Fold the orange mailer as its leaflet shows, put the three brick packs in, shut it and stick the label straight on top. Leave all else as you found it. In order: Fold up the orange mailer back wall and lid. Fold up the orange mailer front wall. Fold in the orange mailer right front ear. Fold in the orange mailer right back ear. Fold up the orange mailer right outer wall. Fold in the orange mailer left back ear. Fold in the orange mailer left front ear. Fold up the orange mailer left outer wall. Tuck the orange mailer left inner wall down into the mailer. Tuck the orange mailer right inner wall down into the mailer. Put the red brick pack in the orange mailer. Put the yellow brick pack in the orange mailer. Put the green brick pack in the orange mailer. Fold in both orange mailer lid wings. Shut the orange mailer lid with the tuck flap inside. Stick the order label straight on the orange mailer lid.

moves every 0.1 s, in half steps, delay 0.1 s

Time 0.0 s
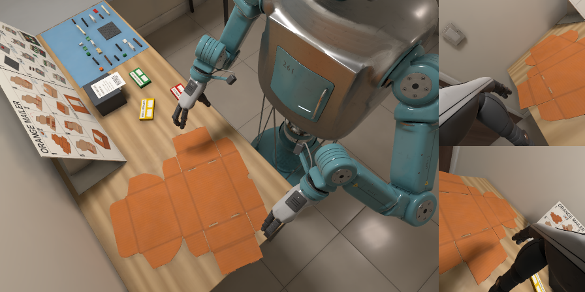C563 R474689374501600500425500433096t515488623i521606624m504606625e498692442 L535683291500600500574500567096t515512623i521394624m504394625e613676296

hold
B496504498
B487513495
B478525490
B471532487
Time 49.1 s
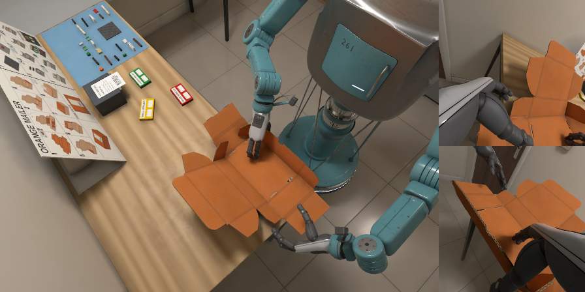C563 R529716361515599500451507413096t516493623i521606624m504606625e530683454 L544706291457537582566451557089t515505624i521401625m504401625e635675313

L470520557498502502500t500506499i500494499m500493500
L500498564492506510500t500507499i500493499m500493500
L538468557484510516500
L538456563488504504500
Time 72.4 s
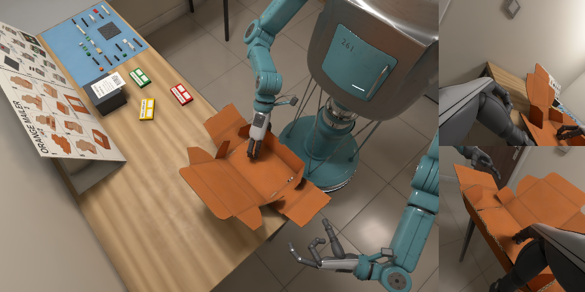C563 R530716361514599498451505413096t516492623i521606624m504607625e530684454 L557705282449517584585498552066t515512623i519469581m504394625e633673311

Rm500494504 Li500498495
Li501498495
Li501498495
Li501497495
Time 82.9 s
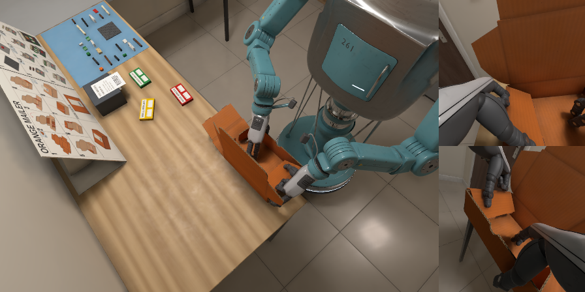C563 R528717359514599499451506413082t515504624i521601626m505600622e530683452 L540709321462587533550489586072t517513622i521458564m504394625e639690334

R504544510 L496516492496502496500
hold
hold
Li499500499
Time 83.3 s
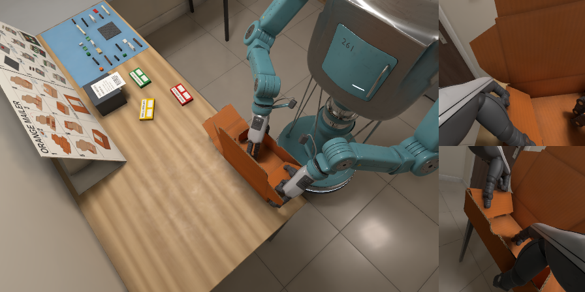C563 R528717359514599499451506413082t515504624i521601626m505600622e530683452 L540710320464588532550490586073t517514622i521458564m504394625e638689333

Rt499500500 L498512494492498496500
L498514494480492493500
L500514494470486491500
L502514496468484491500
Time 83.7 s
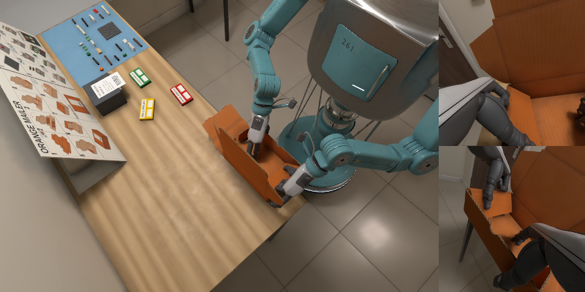C563 R528717359514599499451506413082t515503624i521601626m505600622e530684452 L540710320465592519545498589074t516514622i520458563m504394625e637690336

L502514496470482491500
L502512496470482489500i501500501e484502512
L502512498470484489500i502500502e482496497
L500510498468486489500i502500502e482494493
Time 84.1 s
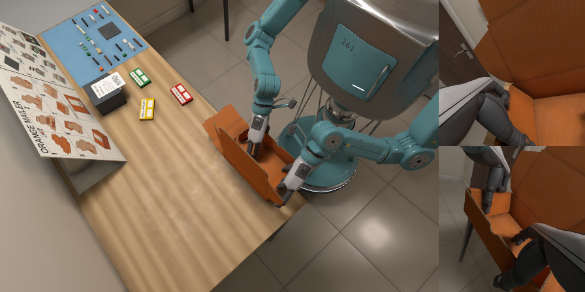C563 R528717359514599499451506413082t515503624i521601626m505600622e530684452 L541711319469595499535513593073t516514622i520458564m504394625e635691338

L500510498466492489500i502500501
L496508500466500489500i500500499
L494506502466504487500i499501498
L492502504464504487500i498500498
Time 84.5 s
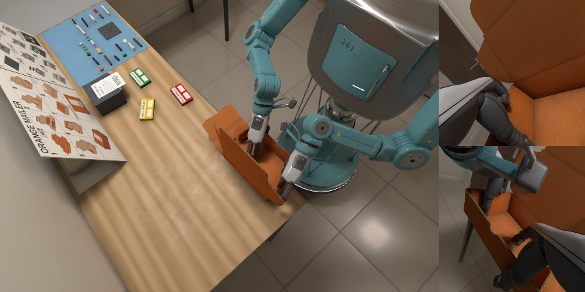C563 R528717359514599499451506413082t515503624i521601626m505600622e530684452 L541712320475594476533532589073t515514622i522458564m504394625e632690338

L490500504464506489500
L490500504466506489500
L492502502480504493500
hold
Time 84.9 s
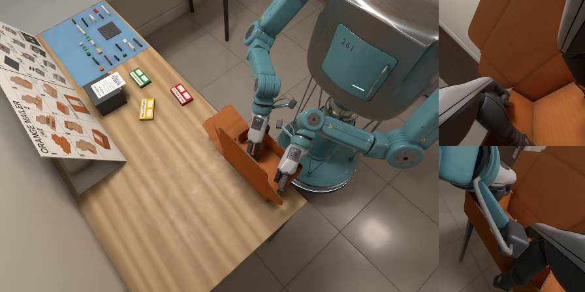C563 R528717359514599499451506413082t515503624i521601626m505600622e530684452 L540710321481587455539549578074t515514622i520458563m504394625e628690340

L498506494498500498500
hold
hold
L496502498500500500500
hold
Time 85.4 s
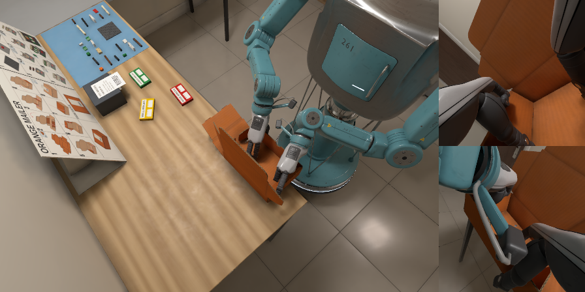C563 R528717359514599499451506413082t515503624i521601626m505600622e530684452 L540710321481587454539549578074t515514622i520458563m504394625e628690340

L498504496
hold
hold
hold
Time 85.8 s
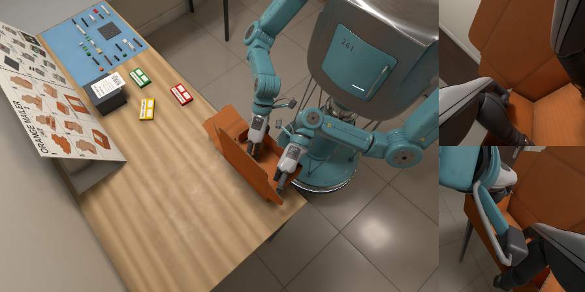C563 R528717359514599499451506413082t515503624i521601626m505600622e530684452 L540710321481587454539550578073t515514622i520458563m504394625e628690340

L496502496498500498500
L496502496494502498500
L502500490492500498500
L511500480492500496500
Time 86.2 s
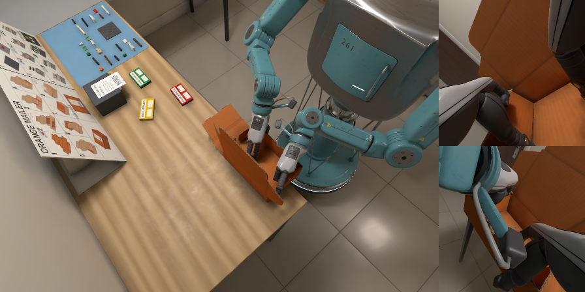C563 R528717359514599499451506413082t515503624i521601626m505600622e530684452 L540710321482586452540551576074t517515622i520458563m504394625e628690340

L513500476492500492500
L513500476488498490500i500500501
L513498476484498488500
L515496476484500486500
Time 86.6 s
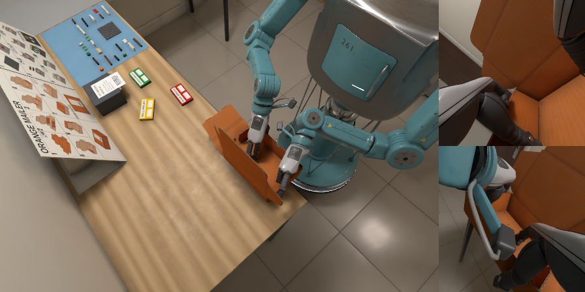C563 R528717359515599499451506413083t515503624i521601626m506601622e530684452 L542709318486584447541554574076t526517621i520458563m504394625e629689339

L515496476484502486500
L515496478486502488500
L511498482490502492500
R502544514
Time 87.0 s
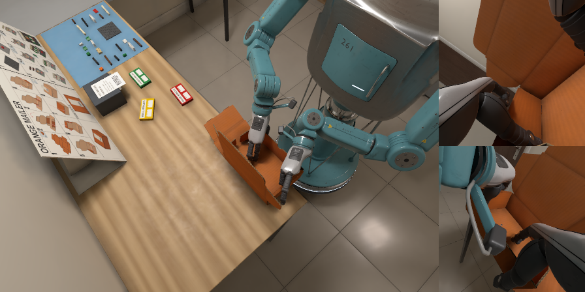C563 R529717359515599498452506413084t515503624i521601626m508603622e530684452 L545707315492580440544557570075t528516621i520458564m504394625e629689338

hold
L502500492
L502500492500504496500
R502546514 L500502492512504496500
L496502492524506499500
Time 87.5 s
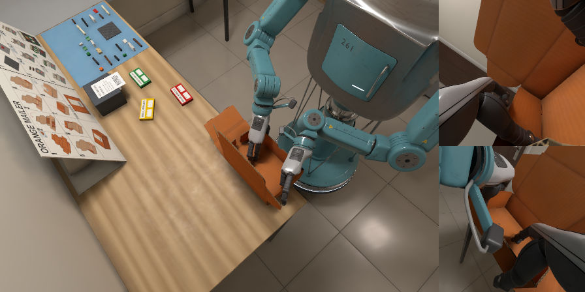C563 R529717359515599498452505413084t515503624i521602626m508603622e530684453 L545707315492580440545556569075t527516621i520458564m504394625e630689337

L494504492530506501500
L494504492530506501500e508496484
L494504492530506499500e507494482
L494504492530506499500
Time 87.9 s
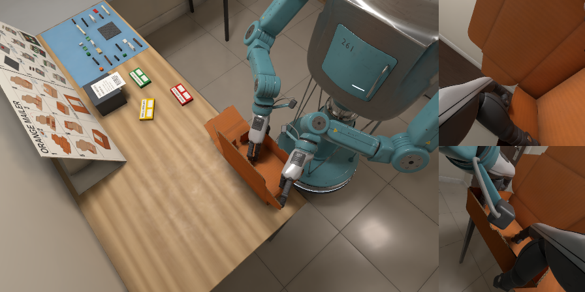C563 R529717359515599498452505413084t515503624i521602626m508603622e530684453 L544708315490589456546543577074t521514622i520458564m504394625e631689336

L494504494520504501500
L496502496
hold
hold
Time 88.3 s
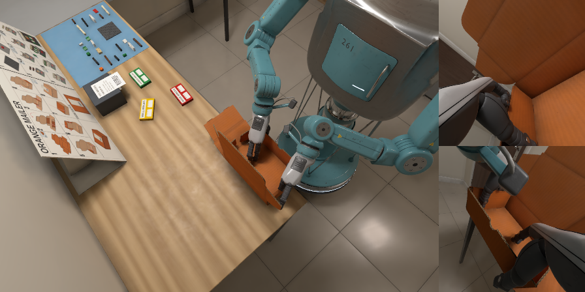C563 R529717359515599498452505413084t515503624i521602626m508603622e530684453 L544709315488594469548533582073t518514622i520458564m504394625e631688334

L498512496
L498526496
Rt500501500 L498534496
L500538496
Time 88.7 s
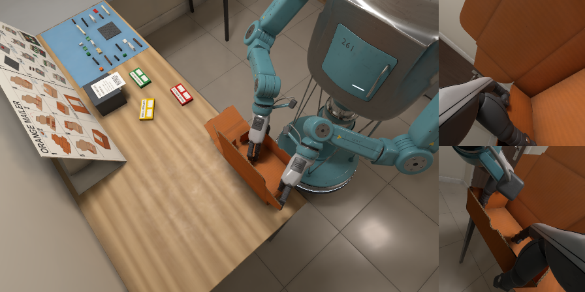C563 R529717359515599498452505413084t515503624i521602626m508604622e530684453 L543711315487594469547533582074t518514622i520457563m504394625e632688335

L500540496i501502502
Li501503503
R500548510 Li500503504
Li499503505
Li499502506
